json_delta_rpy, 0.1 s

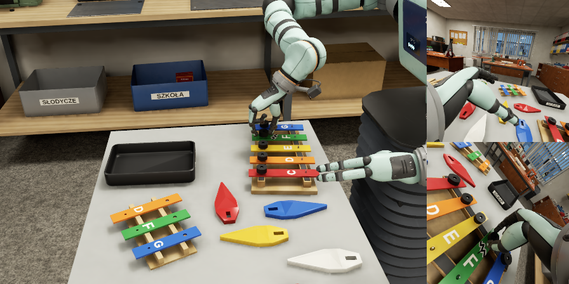R 483 26 851, 1 1 -100, 100 6 1, 12, tips 13 22 105, 13 57 106, 5 36 62. L 417 359 964, 58 -65 -49, -81 -51 -29, 81, tips 13 10 103, 18 -89 104, 3 -89 105. Camera 669 954 1395, -6 -85 -52, -100 9 -4

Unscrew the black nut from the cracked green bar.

{"right": {"position": {"x": -0.3, "y": 0.0, "z": 0.0}, "rotation": {"roll": -0.1, "pitch": 0.1, "yaw": 2.0}, "grip": 0.12, "thumb": {"thumb_x": -0.1, "thumb_y": -4.4, "thumb_z": 0.2}, "index": {"index_x": 0.0, "index_y": -1.8, "index_z": 0.0}}, "left": {"position": {"x": -0.4, "y": -0.5, "z": 0.3}}}
